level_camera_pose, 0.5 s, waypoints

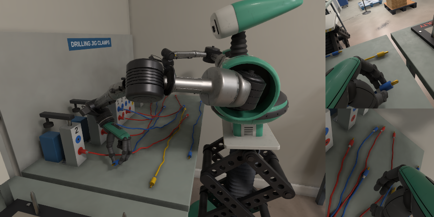R 16 304 1142, -12 96 -24, 26 26 93, 25, tips 15 27 124, 24 67 125, 6 66 125, -10 40 66, -22 39 60. L -165 412 573, -5 92 -39, -98 3 20, 9, tips 16 -36 123, 23 -61 125, 6 -59 124, -10 -42 56, -22 -41 51. Base. Camera 1310, 0 35 94, 100 0 0
R504576536488596476526526593025t500500500i500500500m500500500r500500500l500500500 L459603393495592461402503520009t500500500i500500500m500500500r500500500l500500500 B500500500

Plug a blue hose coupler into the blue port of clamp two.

L457598394480591463411499546000t501484494i498511497m499508497r500499499
